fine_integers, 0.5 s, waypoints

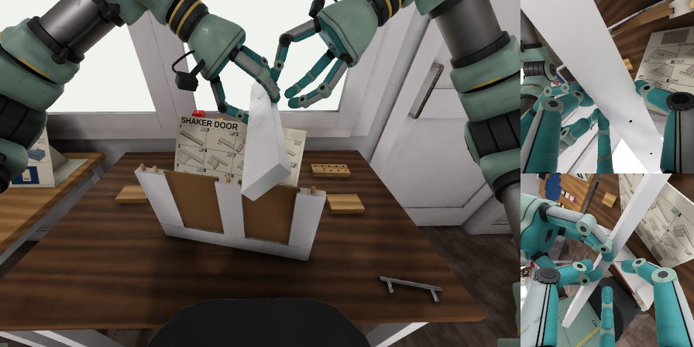R 476 -56 415, 0 70 -71, -1 -71 -70, 45, tips 0 -31 147, 26 15 147, -26 15 147. L 477 -18 395, 0 -70 -72, 1 72 -70, 50, tips 0 49 147, 17 -18 143, -19 -18 143. Base. Head -1 38. Camera 113 -2 512, 78 -1 -62, -1 -100 0
47642,-5583,41522,-23608,84,4,4535,0,-3087,14670,2636,1547,14667,-2648,1530,14671,47742,-1758,39459,226,29083,-11805,4989,0,4863,14674,1687,-1751,14302,-1900,-1758,14286,0,0,0,-147,6636

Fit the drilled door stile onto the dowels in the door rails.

47740,-2335,38434,-23606,1,-204,4556,0,-3094,14668,2664,1476,14638,-2596,1540,14690,47723,-1722,39539,226,29086,-11791,3508,0,1646,13852,987,349,13603,-1200,42,13687,4,24,1,-139,6636
